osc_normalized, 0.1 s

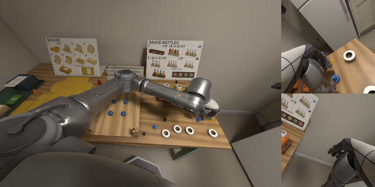R 538 -439 247, 0 0 -100, 100 0 0, 104, tips 9 -10 133, 25 112 135, 6 113 135, -11 113 131. L 481 -217 51, 0 0 -100, -35 94 0, 42, tips 14 -22 134, 25 -79 136, 7 -80 135, -11 -43 71. Base. Camera 129 23 531, 62 22 -75, 33 -94 0

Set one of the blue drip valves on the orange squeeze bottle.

[0.000, 0.000, 0.000, 0.000, 0.000, 0.000, -1.00, 0.000, 0.000, 0.000, 0.000, 0.000, 0.000, 0.000, 0.000, 0.000, 0.000, 0.000, 0.000, 0.002, -0.001, -0.023, 0.000, 0.000, 0.000, 0.21, -0.001, -0.009, 0.000, 0.000, 0.009, 0.000, 0.000, 0.006, 0.000, 0.000, 0.000, 0.000, 0.000, 0.000, 0.000]
